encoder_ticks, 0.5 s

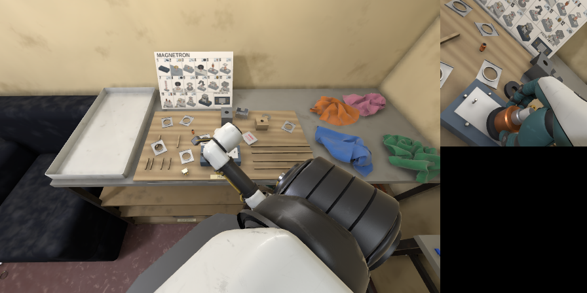R joints -7 14 125 -9 -88 37, 372 -333 92, 0 -1 -100, 83 -56 0, 32, tips 16 22 124, 24 69 125, 6 69 125, -10 43 55, -22 42 50. Torso joints 442. Base. Head -41 53. Camera 47 -53 677, 45 -39 -80, -65 -76 0
1967,2207,3473,1943,1042,2474,32,16,22,124,24,69,125,6,69,125,-10,43,55,-22,42,50,442,0,0,2048,1585,2652

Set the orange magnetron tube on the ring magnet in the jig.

1963,2207,3469,1942,1051,2477,36,16,19,124,24,72,125,6,72,125,-10,42,56,-21,41,51,442,0,0,2048,1586,2652
